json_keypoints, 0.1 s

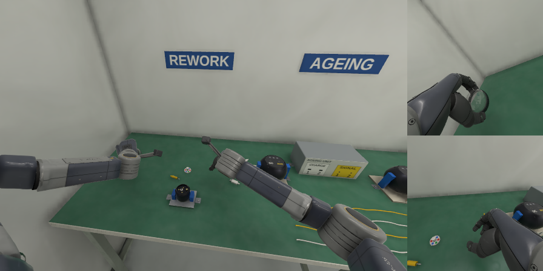R 626 50 884, 25 47 -85, 88 -47 0, 15, tips 15 26 125, 15 68 126, 7 44 74, -10 40 66, -21 39 59. L 625 412 900, 44 30 -85, -69 -49 -53, 51, tips 15 -12 124, 24 -79 125, 6 -79 125, -10 -43 56, -22 -41 51. Base. Camera 122 15 1375, 82 13 -56, 16 -99 0
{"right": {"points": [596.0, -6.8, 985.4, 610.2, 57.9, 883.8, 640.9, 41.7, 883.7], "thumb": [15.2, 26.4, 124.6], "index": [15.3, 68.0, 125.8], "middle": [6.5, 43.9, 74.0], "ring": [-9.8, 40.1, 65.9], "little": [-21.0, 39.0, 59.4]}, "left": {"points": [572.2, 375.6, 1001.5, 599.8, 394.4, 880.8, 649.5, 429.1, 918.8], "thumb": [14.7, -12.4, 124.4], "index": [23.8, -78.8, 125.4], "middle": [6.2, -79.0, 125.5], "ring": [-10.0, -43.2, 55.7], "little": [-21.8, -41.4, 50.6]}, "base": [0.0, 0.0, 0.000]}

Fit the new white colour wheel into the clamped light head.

{"right": {"points": [617.1, 37.3, 974.5, 627.0, 104.6, 874.2, 659.0, 90.5, 874.0], "thumb": [15.3, 26.3, 124.7], "index": [15.2, 67.8, 125.8], "middle": [6.5, 44.0, 74.2], "little": [-21.6, 39.1, 58.9]}, "left": {"points": [572.1, 375.6, 1001.2, 604.9, 397.9, 884.4, 644.3, 425.5, 914.6], "thumb": [18.1, -48.5, 115.3], "index": [21.2, -60.0, 121.4], "middle": [6.2, -60.2, 120.3], "ring": [-10.3, -42.6, 55.7], "little": [-21.4, -41.4, 50.5]}, "base": [-0.1, 0.1, 0.000]}
